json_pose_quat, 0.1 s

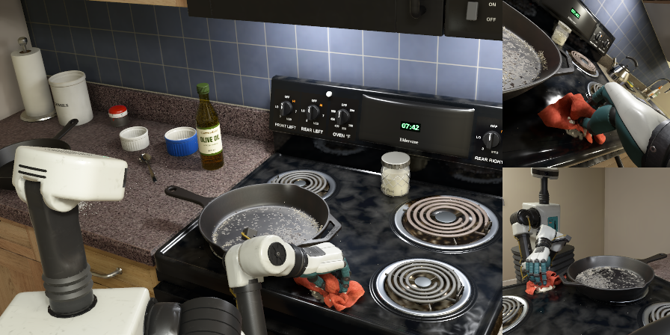R 424 -380 934, 21 -26 -94, 52 -79 33, 3, tips 16 34 125, 22 51 126, 4 53 126, -13 48 122, -27 49 110. Camera -713 -348 1801, 88 9 -46, 5 -99 -9
{"arm": {"position": [0.424, -0.380, 0.934], "rotation": [0.156, 0.943, 0.288, 0.063], "gripper": 0.003, "thumb": [0.016, 0.034, 0.125], "index": [0.022, 0.051, 0.126], "middle": [0.004, 0.053, 0.126], "ring": [-0.013, 0.048, 0.122], "little": [-0.027, 0.049, 0.110]}}

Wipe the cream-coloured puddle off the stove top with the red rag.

{"arm": {"position": [0.422, -0.379, 0.932], "rotation": [0.156, 0.943, 0.287, 0.063], "gripper": 0.000, "thumb": [0.017, 0.052, 0.118], "index": [0.020, 0.041, 0.122], "middle": [0.004, 0.047, 0.123], "ring": [-0.012, 0.047, 0.121]}}
